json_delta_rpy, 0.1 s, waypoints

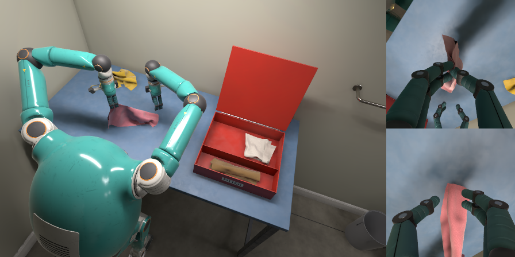R 533 -13 101, -2 -2 -100, -71 -71 3, 39, tips 0 -29 146, 12 27 147, -12 28 146. L 379 131 184, -3 -3 -100, 71 70 -4, 0, tips 0 8 146, 12 -3 147, -12 -3 147. Base. Camera -246 -440 1053, 59 16 -79, 35 -94 7

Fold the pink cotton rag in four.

{"right": {"position": {"x": -2.0, "y": 2.6, "z": -6.3}, "rotation": {"roll": -0.2, "pitch": 0.3, "yaw": 0.4}, "grip": 0.32, "thumb": {"thumb_x": 0.0, "thumb_y": -0.7, "thumb_z": -0.3}, "index": {"index_x": 0.0, "index_y": 0.7, "index_z": 0.4}, "middle": {"middle_x": 0.0, "middle_y": -0.2, "middle_z": 0.3}}, "left": {"position": {"x": 0.3, "y": -0.2, "z": 0.1}, "thumb": {"thumb_x": 0.0, "thumb_y": -15.7, "thumb_z": -7.6}, "index": {"index_x": 0.0, "index_y": 11.9, "index_z": -5.3}, "middle": {"middle_x": 0.0, "middle_y": 12.6, "middle_z": -6.3}}, "base": {"forward": 0.0, "left": -0.1, "turn_left": 0.0}}
